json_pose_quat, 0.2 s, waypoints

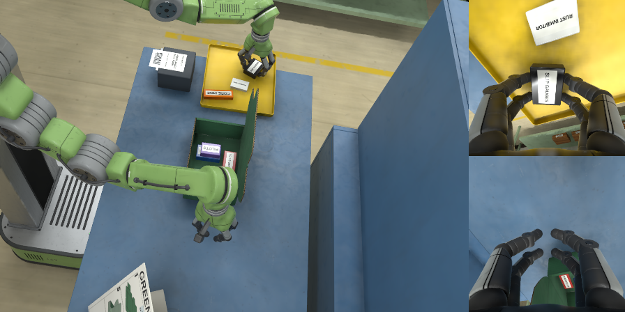R 602 -304 951, 8 0 -100, -94 33 -8, 12, tips 19 -14 146, 18 14 146, -18 15 146, -18 -14 146. L 665 368 846, 6 2 -100, -90 43 -5, 45, tips 19 31 146, 18 -30 146, -18 -30 146, -18 31 146. Base. Camera 553 -748 2064, 6 52 -85, 98 11 13
{"right": {"position": [0.602, -0.304, 0.951], "rotation": [0.034, -0.580, 0.814, -0.024], "gripper": 0.012, "thumb": [0.019, -0.014, 0.146], "index": [0.018, 0.014, 0.146], "middle": [-0.018, 0.015, 0.146], "ring": [-0.018, -0.014, 0.146]}, "left": {"position": [0.665, 0.368, 0.846], "rotation": [0.031, -0.535, 0.844, -0.011], "gripper": 0.045, "thumb": [0.019, 0.031, 0.146], "index": [0.018, -0.030, 0.146], "middle": [-0.018, -0.030, 0.146], "ring": [-0.018, 0.031, 0.146]}, "base": [0.000, 0.000, 0.000]}

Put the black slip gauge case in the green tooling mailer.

{"right": {"position": [0.602, -0.305, 0.951], "gripper": 0.013, "index": [0.018, 0.015, 0.146], "ring": [-0.018, -0.015, 0.146]}, "left": {"position": [0.664, 0.360, 0.870], "rotation": [0.030, -0.520, 0.853, -0.011], "gripper": 0.030, "thumb": [0.019, 0.017, 0.142], "index": [0.018, -0.009, 0.141], "middle": [-0.018, -0.009, 0.141], "ring": [-0.018, 0.010, 0.141]}}
